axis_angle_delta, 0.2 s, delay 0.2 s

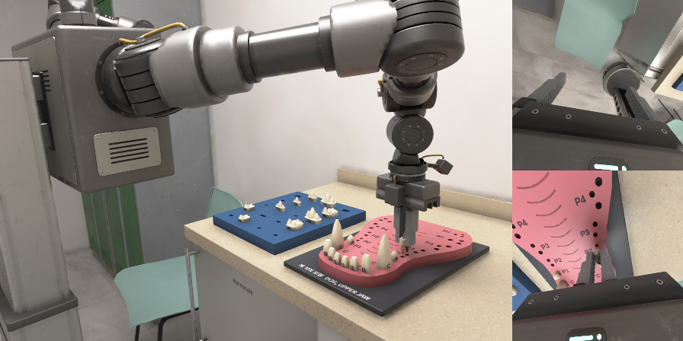R 459 -469 75, 1 0 -100, -15 -99 0, 12. L 414 457 268, 0 0 -100, 0 -100 0, 110. Base. Camera -233 -853 400, 62 75 -23, 76 -65 -5

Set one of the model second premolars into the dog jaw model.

right position: 0.1 0.1 -1.0; gripper: 0.0
base: 0.0 0.0 0.0
